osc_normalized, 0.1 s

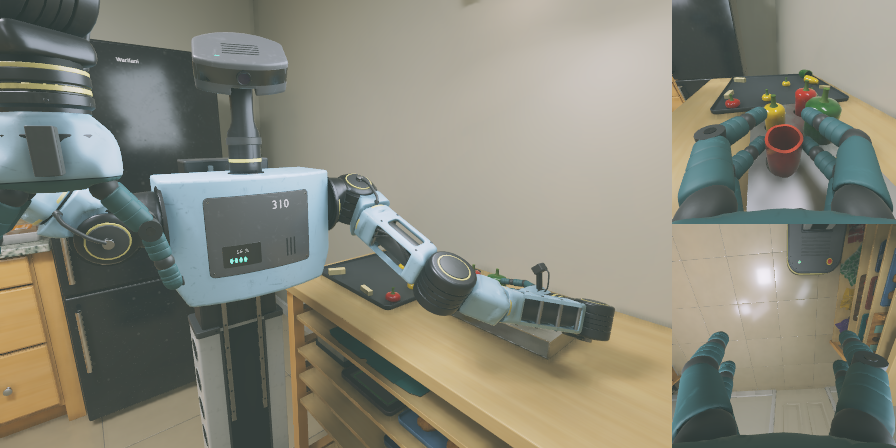R 381 -251 1219, 0 0 -100, 0 100 0, 112, tips 19 -66 131, 19 66 131, -19 66 131, -19 -66 131. L 245 562 958, -98 15 -13, 16 99 -1, 34, tips 19 26 131, 19 -25 131, -19 -26 131, -19 26 131. Base. Camera 717 -216 1330, -82 52 -23, 54 84 -1

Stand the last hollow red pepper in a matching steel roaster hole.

[0.000, 0.000, 0.000, 0.000, 0.000, 0.000, -1.00, 0.000, 0.000, 0.000, 0.000, 0.000, 0.000, 0.000, 0.000, 0.000, 0.000, 0.000, 0.000, -0.001, 0.001, -0.003, 0.000, 0.000, 0.000, 0.09, 0.000, 0.028, 0.000, 0.000, -0.027, 0.000, 0.000, -0.034, 0.006, 0.000, 0.034, 0.006, 0.000, 0.000, 0.000]
